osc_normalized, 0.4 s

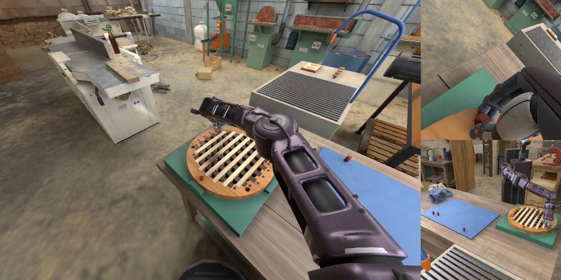R 688 -29 78, 6 -2 -100, 87 -49 6, 10, tips 13 25 105, 20 48 106, 5 47 106, -8 34 51, -17 34 46. Base. Camera 134 0 536, 71 1 -70, 2 -100 0

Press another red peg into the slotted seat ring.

[-0.005, -0.024, 0.047, 0.000, 0.000, 0.000, 0.68, -0.002, -0.047, 0.009, 0.007, 0.041, 0.009, 0.001, 0.024, 0.005, 0.000, 0.000, 0.008, -0.002, -0.001, 0.007, 0.000, 0.000, 0.000]
